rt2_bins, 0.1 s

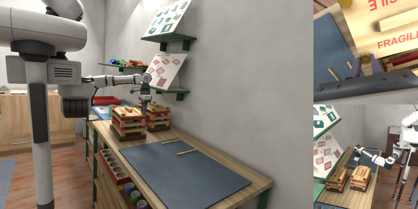R 682 215 187, 0 0 -100, 15 99 0, 27. Base. Camera 116 -753 490, 55 80 -21, 83 -55 9

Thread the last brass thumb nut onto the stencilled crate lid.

0 128 128 128 128 128 128 169 128 128 128
